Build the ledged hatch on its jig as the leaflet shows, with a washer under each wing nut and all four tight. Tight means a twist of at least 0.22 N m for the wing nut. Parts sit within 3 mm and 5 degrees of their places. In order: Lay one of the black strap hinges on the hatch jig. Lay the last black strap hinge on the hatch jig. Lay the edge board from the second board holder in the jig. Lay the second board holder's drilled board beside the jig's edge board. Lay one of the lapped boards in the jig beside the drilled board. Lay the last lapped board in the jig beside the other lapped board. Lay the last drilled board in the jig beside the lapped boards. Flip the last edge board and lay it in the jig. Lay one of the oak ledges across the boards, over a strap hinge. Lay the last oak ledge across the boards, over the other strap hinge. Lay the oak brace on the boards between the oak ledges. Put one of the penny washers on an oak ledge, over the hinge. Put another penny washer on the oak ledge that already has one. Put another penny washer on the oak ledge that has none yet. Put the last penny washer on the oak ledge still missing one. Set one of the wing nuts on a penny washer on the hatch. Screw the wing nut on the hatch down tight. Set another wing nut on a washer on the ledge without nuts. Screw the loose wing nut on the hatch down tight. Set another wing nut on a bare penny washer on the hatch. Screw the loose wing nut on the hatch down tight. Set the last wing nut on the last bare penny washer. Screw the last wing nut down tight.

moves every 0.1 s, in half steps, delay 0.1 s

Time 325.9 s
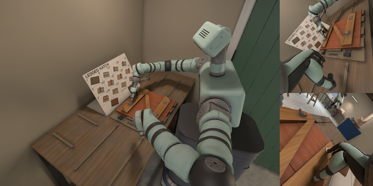C537 R494663448499600500462500408053t512495605i511585605m506536563e560631512 L502648367500600500538500407027t513488591i513433591m506463562e542585282

R474496466500482500500i502501500
R460498484500484500500i501505500
R453498504500484500500i501508499
R463498523502484502500i499507499
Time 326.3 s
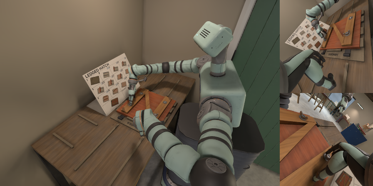C537 R490663441501600500476500403050t512495605i514578606m506536563e553631504 L502648367500600500538500407027t513488591i513433591m506463562e542585282

R477498539502486502500i498504498
R496498542500486500500i498503499
R515498538500486500500
R525498524502488500500i497494501
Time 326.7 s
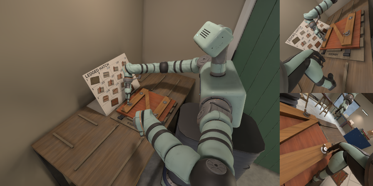C537 R485663447500600500489500401055t512495605i515590603m506536563e550629501 L502648366500600500538500407027t513488591i513433591m506463562e542585282

R527498508502488500500i500490503
R525500497500490500500i503488504
R521500493500490500500i505486505
R516500500502490498500i506485505
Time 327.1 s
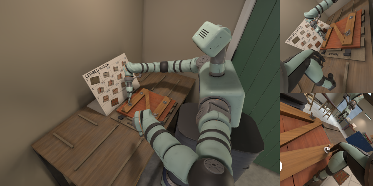C537 R487662449499600499495499400056t512495605i508592602m506536563e552629504 L501649367501600500538500407027t513488591i513433591m506463562e542585282

R511502508i506485505
R505498511i507483505
R501492510t500502500i506487505
R501480508502492500500t500505497i504492503
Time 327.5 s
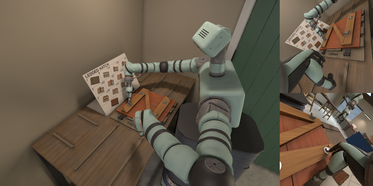C537 R487662449500600499497499400055t512495605i509590603m506536563e551629503 L502648366500600500538500407027t513488591i513433591m506463562e542584282

R500470500t500509492i501499501
R501474480t500511487
R503488460t500509488i500502499
R505498450t500503498i500496500m500500499
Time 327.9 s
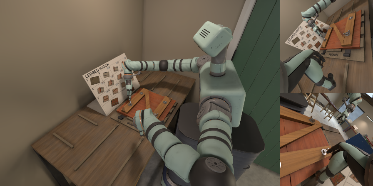C537 R487658448500600500500500400042t513505598i512583606m506536563e549626501 L502648367500600500538500407027t513488591i513433591m506463562e542585282

R505502450t500501504i500491501m500500498
R504504458t500502498i500498498m499500500
R503502466t500501495i500495490
R502500482t500500495i500493485
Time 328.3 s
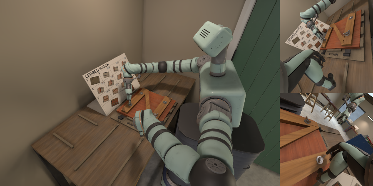C537 R487658438500600500500500400036t513509596i512577606m506536561e546627496 L502648367500600500538500407027t513488591i513433591m506463562e542585282

Rt500501498i500492488
R504496501t500503499i500502503
Rt500501499i500503502
R504498503500498500500t500502500i500499498
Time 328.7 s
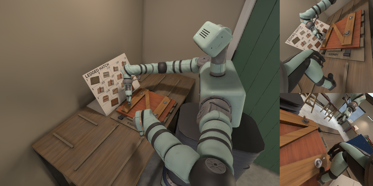C537 R487659435500600500500500400029t513510591i513569592m505536562e545627495 L502648367500600500538500407027t513488591i513433591m506463562e542585282

R504498501500486500500i500500497
R504496501500472500500i500497496
R504496501500456500500i500496498
R504498501500442500500i501496498
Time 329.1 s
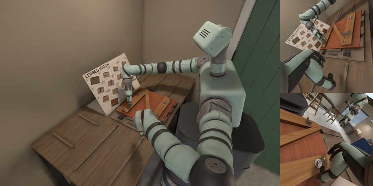C537 R487659435500600500508500400028t513513591i512571594m505536562e544626493 L502648367500600500538500407027t513488591i513433591m506463562e542585282

R504496501500438500500t500502500i500499500
R502498500500440500500t501509498i501493498m501500498
R502512500500464500500t501504500i501495500m501500500
R504526501502488500500i501495500
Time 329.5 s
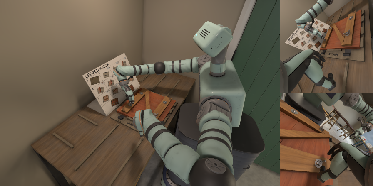C537 R487659435500600500549500413025t513514591i513567592m505536562e538621482 L502648367500600500538500407027t513488591i513433591m506463562e542585282

R504532503i500496501
R504528503i500497500
R504516501t500501500
Rt500503499i501496499
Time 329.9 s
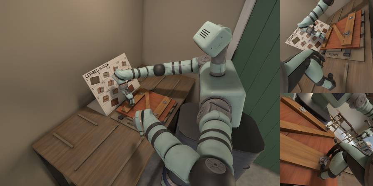C537 R487665435500600500558500419018t514518591i514560592m506536562e538624479 L502648367500600500538500407027t513488591i513433591m506463562e542585282

Rt501509498i502491497m500501498
Rt501515495i502485494m500500498
Rt502518493i503484492m500500497
Rt502514494i503488494m500500497
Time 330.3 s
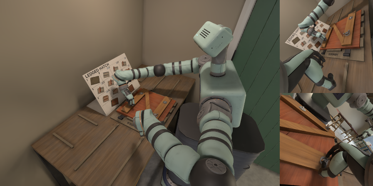C537 R487666435500600500558500419006t514525589i515551589m506537559e538624479 L502648367500600500538500407027t513488591i513433591m506463562e542585282

Rt502515494i503487494
Rt501515493i499486493m500500497
R504500501500516502500t502515493i497486493
R500502500500544500500i503485491m500500498
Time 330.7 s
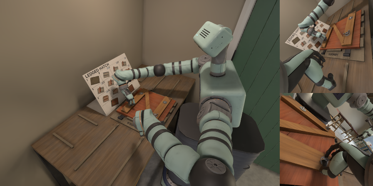C537 R488666435500600500558500419004t514527589i516551590m506537556e538624480 L502648367500600500538500407027t513488591i513433591m506463562e542585282

R500502500498562500500
R500502502500566500500t502515492m500501498
R500502502500566500500
R500502502498568500500
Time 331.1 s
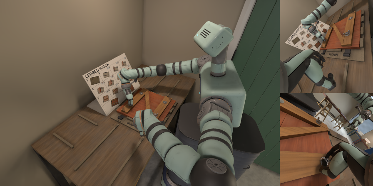C537 R488666435500600500528500404004t515527590i515551590m506537555e543629490 L502648367500600500538500407027t513488591i513433591m506463562e542585282

R500502502498568500500
R498502502498568500500
R497502504498568500500
R497502504498568500500
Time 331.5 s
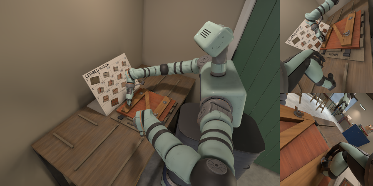C537 R488666434500600501472501404005t511527590i515550590m506538553e550633499 L502648367500600500538500407027t513488591i513433591m506463562e542585282

R497502504500568500500t507516491
R497502506500570500500e513508510
R499502506498568502500
R499502506498568502500
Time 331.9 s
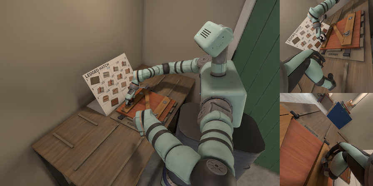C537 R488666434500600501429501430005t509527590i516550590m506538553e553633503 L502648366500600500538500407027t513488591i513433591m506463562e542586282

R499502508500570500500
R499502508500570500500
R499502508500554502500t510515491
R499502510498528502500
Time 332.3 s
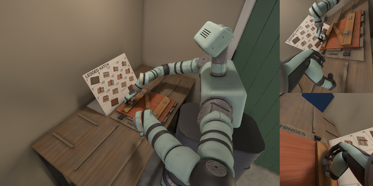C537 R488666434500600501404500473004t505527589i516550590m506538553e552634501 L502648366500600500538500407027t513488591i513433591m506463562e542586282

hold
hold
R503500510500530500500
R501500510500554500500
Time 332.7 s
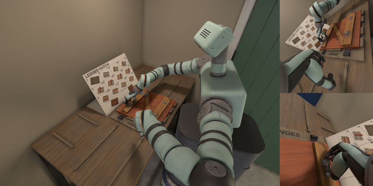C537 R487666434499600500401499483003t504528589i516548590m506538553e552635500 L502648366500600500538500407027t513488591i513433591m506463562e542586282

R501500510500562500500
R505500511498564500500t515518491i503485491
R507500511498562500500
R507500511500558500500t517518491i503485490
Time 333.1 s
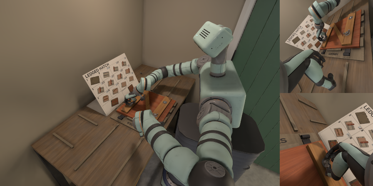C537 R487666433500600500403500525000t500530588i516546590m506538553e548636492 L501648366500600500538500407027t513488591i513433591m506463562e542585282

R507502511500538500500
R509502511500516502500t517519490i503484489
hold
hold
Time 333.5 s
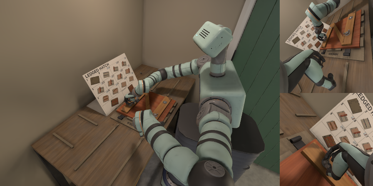C537 R486666434501600500413500549000t499531588i517545591m506538553e545636486 L501648366500600500538500407027t513488591i513433591m506463562e542585282

R509502511500490502500t516519489i503484488
R508504513500474502500t514513495i501490493m500500502
R510504513500468502500t513498500i499505499m500499506
R508504515500466500500t510488501i497517500m499500507
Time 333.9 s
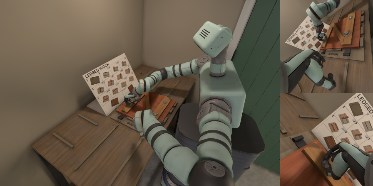C537 R486666434500600500408500539000t500530589i517545591m506538553e546636489 L502648366500600500538500407027t513488591i513433591m506463562e542585282

R506502515500466500500t512485501i497519500
R506500513498468502500t512492503i497508502m500500503
R503498506498480502500t511497502i498506502m500500502
Rt510495500i497510502m500500502
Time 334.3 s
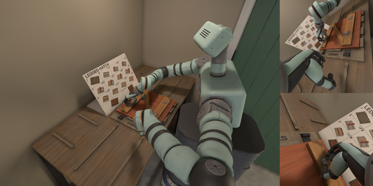C537 R487666435500600501401500517014t507520590i516556590m505537560e549636495 L502648367500600500538500407027t513488591i513433591m506463562e542585282

Rt506490499i496516500m500500503
Rt503489499i495517500
Rt497496499i496512499m500499503
Rt495501500i499499500m500499501
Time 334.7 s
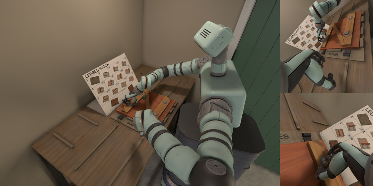C537 R487666435500600500401500511030t518511591i513570591m505537563e550636496 L502648367500600500538500407027t513488591i513433591m506463562e542585282

R504488499i500494501m500500499
R504478499i501493501
R502460500
R502448502i500498500
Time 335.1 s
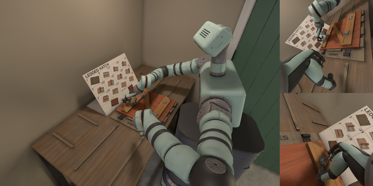C537 R487664435500600500401500511029t514511591i513568592m505537563e549635496 L502648367500600500538500407027t513488591i513433591m506463562e542585282

R502462502
hold
hold
hold
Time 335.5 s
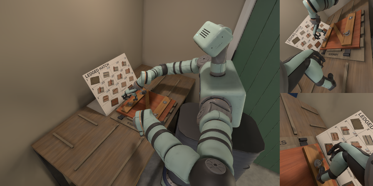C537 R487658435500600500401500511027t513512591i513567592m505537563e547631496 L502648367500600500538500407027t513488591i513433591m506463562e542585282

R515480510
R529466524
R551478543
R573494558t500503500i500497500
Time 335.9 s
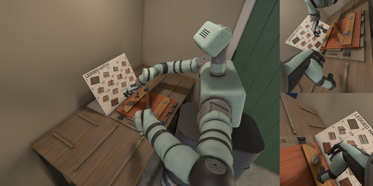C537 R491654439499600500401499511027t513512591i513567592m505537563e549629499 L502648367500600500538500407027t513488591i513433591m506463562e542585282

R582502566500498498500t501505500i501495500
R579504569i501495500
R573504574500498498500i501496500
R566504580500498498500t500502500
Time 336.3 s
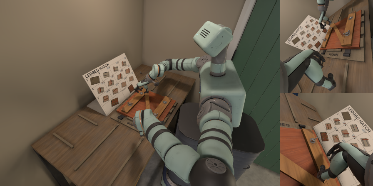C537 R506654451499600500401499510022t514515591i514562592m505537563e562629514 L502648367500600500538500407027t513488591i513433591m506463562e542585282

R555506588500498498500
R542506596500496498500t499498500i500498499
R525506600500496498500t500504499i501493498m500500498
R511504600500496498500t500501500i500499500m500499500e592480533
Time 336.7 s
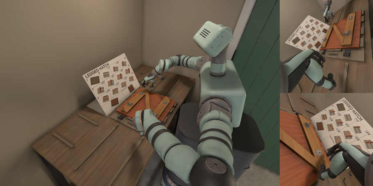C537 R518656473500600500400500507019t513517591i514559591m505537563e584626529 L502648367500600500538500407027t513488591i513433591m506463562e542585282

R499504601500494500500t500505499i500497499m500500499
R490504602502494500500t501500500i499504501m500500501
R488504601502496500500
R488504601500496500500
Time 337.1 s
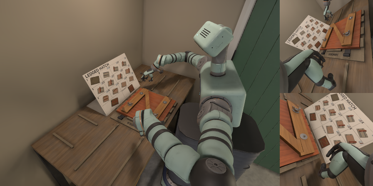C537 R517657496500600500400500503015t514520590i514558591m505537562e602621535 L502648367500600500538500407027t513488591i513433591m506463562e542585282

R488504601500494500500t500499500i500501500
R488504601502494500500
R488504601502494500500
R486502601502494500500e496514497
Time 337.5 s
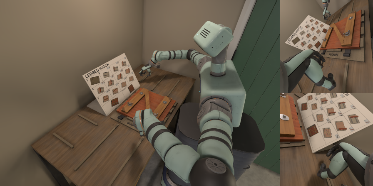C537 R514659519501600499400501499017t514519590i514560591m505537562e609617536 L502648367500600500538500407027t513488591i513433591m506463562e542585282

R486504601502496500500
R487504599502496500500
R489502597502494500500
R489506597502494500500
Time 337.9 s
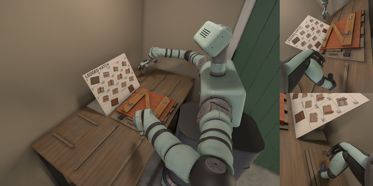C537 R511660542501600499400501495017t514519590i514560591m505537562e607620535 L502648367500600500538500407027t513488591i513433591m506463562e542585282

R487516593502496500500
R489528579502496500500
R494538548
R498540518
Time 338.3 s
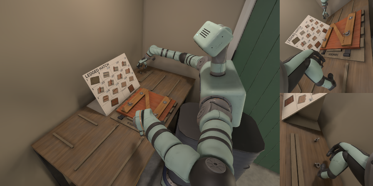C537 R508665561500600498400500491017t514519590i514560591m505537562e597624533 L502648367500600500538500407027t513488591i513433591m506463562e542585282

R500524502504500501500
hold
hold
hold
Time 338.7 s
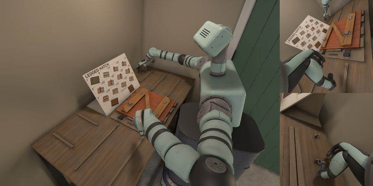C537 R508670562500600500400500491017t514519590i514560591m505537562e595627532 L502648367500600500538500407027t513488591i513433591m506463562e542585282

hold
hold
R501496496
R501496494
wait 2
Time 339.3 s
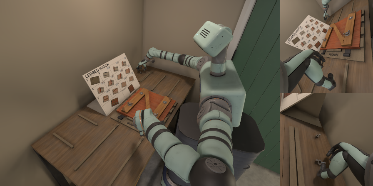C537 R507670562500600500400500491017t514519590i514560591m505537562e595627532 L502648367500600500538500407027t513488591i513433591m506463562e542585282

hold
R500512500
R498528500
R498528500
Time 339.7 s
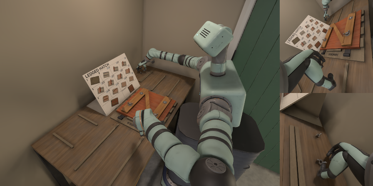C537 R507673562500600500400500491017t514519590i514560591m505537562e594628531 L502648367500600500538500407027t513488591i513433591m506463562e542585282

R500520500
R502518498
R502516498
R502508498
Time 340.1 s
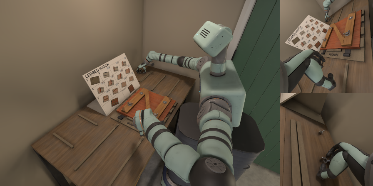C537 R507678562500600500400500491017t514519590i514560591m505537562e593630530 L502648367500600500538500407027t513488591i513433591m506463562e542585282

hold
hold
Rt500502500i500497500
Rt500508500i501492500
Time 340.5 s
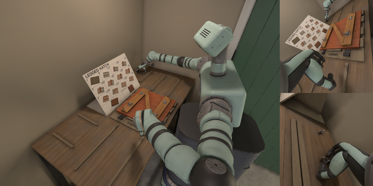C537 R507678562500600500400500491017t514519590i514560591m505537561e593631530 L502648367500600500538500407027t513488591i513433591m506463562e542585282

Rt500509500
Rt500502499i500498499m500500501
Rt500503498i500497498m500500498
Rt501504498i501497498
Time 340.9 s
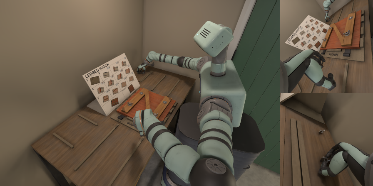C537 R507678562500600500400500491007t514525590i515553591m505537561e593631530 L502648367500600500538500407027t513488591i513433591m506463562e542585282

Rm500500497
Rt501505499i501497499m500500498
Ri500496499m500500498
Rm500500498
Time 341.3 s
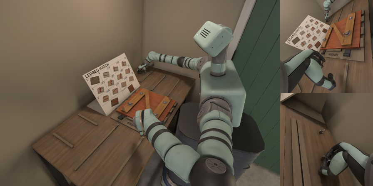C537 R507679562500600500400500491004t515527589i516551590m506537558e593631530 L502648367500600500538500407027t513488591i513433591m506463562e542585282

Rt500504499m500500498
Ri501495499m500500498
Rt500505499m500500498
Rm500500498
Re497482508
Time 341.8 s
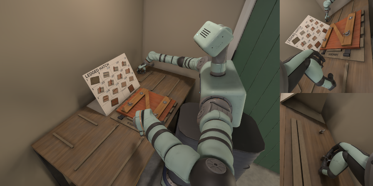C537 R507679562500600500400500491004t515527590i515551591m506537555e593631530 L502648367500600500538500407027t513488591i513433591m506463562e542585282

Re498462514
R502498500e498456514
Re494458511
Re491460509
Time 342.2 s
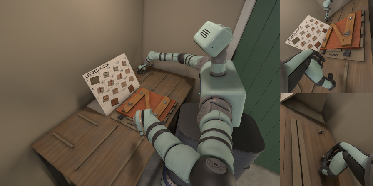C537 R507679562500600500400500491004t514527590i515551591m506537554e593624532 L502648367500600500538500407027t513488591i513433591m506463562e542585282

Re489460505
Re488464502
Re486466502
Rt501504498m500501499e484468500
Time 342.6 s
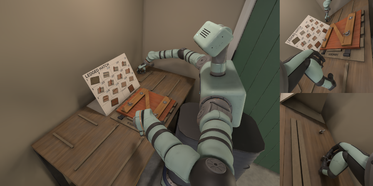C537 R507679562500600500400500491004t514527590i515551591m506537554e592615534 L502648367500600500538500407027t513488591i513433591m506463562e542585282

Rt501505498e482470498
Rt501504498e480472497
Rt500501499i500499499
Rm500499502
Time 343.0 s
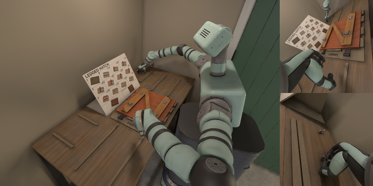C537 R507679562500600500400500491005t515527590i515551591m506538553e589607534 L502648367500600500538500407027t513488591i513433591m506463562e542585282

Rt500502500i500498499
hold
hold
R504472497
R506444489
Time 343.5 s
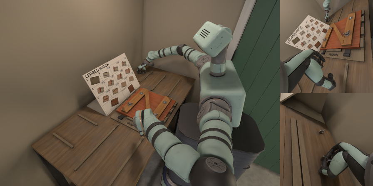C537 R507679562500600500400500491004t515527590i515551591m506537555e589607534 L502648367500600500538500407027t513488591i513433591m506463562e542585282

R511432461500502500500
R521434434500504500500t501504499i501496499
R528454413498506500500t501505498m500500499
R530476399498506500500i501495498
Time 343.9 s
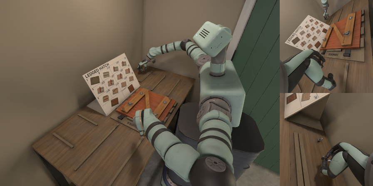C537 R509666554500600501400500493004t515527590i515551591m506537555e597596535 L502648367500600500538500407027t513488591i513433591m506463562e542585282

R530488397498506500500t501506497i501494497
R530490395498506500500t500505498m500501499
R527490393498506500500t500506497
R520488394498506500500
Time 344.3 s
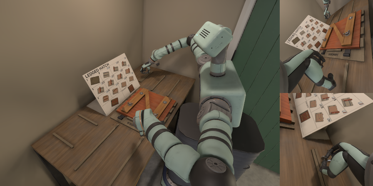C537 R516663532500600500400500498004t515528590i515551591m506537554e606588535 L502648367500600500538500407027t513488591i513433591m506463562e542585282

R512488393498506500500
R502488391498506500500
R492488392500506500500
R486490395500508500500
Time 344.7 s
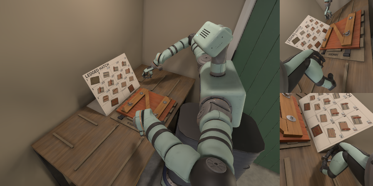C537 R518661508500600500400500503004t514528590i515551591m506538553e604587535 L502648367500600500538500407027t513488591i513433591m506463562e542585282

R477490398498508500500
R471488397498508500500e409508484
R471486399498508500500e397504468
R472490405500506500500
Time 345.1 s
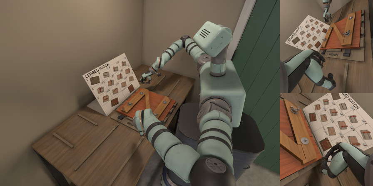C537 R513659485500600500400500509004t514528590i515551591m506538553e588590532 L502648367500600500538500407027t513488591i513433591m506463562e542585282

R479506431500504500500
R489518460
R498514484
hold
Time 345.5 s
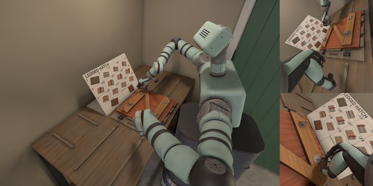C537 R508660470500600500401500512004t514528590i515551591m506538553e572592526 L502648367500600500538500407027t513488591i513433591m506463562e542585282

hold
hold
R502498500500502500500
hold
